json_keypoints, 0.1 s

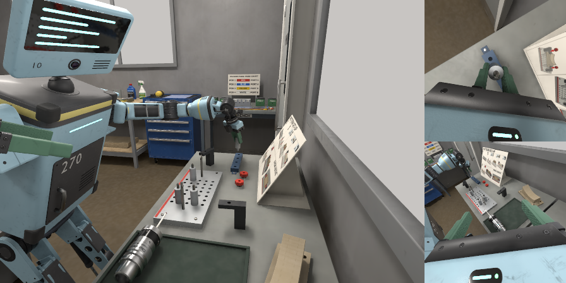R 333 -352 390, 56 71 -43, 79 -62 1, 110. L 639 529 110, 26 23 -94, 67 -75 0, 27. Base. Camera 641 -687 508, -11 94 -32, 99 11 -2
{"right": {"points": [265.7, -437.0, 442.0, 281.4, -312.0, 389.6, 383.8, -392.1, 390.7]}, "left": {"points": [607.7, 502.0, 222.7, 654.5, 511.6, 110.2, 623.1, 546.8, 110.0]}, "base": [0.0, 0.0, 0.000]}

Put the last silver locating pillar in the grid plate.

{"right": {"points": [265.6, -437.2, 441.9, 281.3, -312.2, 389.5, 383.7, -392.3, 390.5]}, "left": {"points": [594.3, 458.2, 250.9, 632.3, 477.2, 138.1, 618.0, 493.2, 138.1]}}
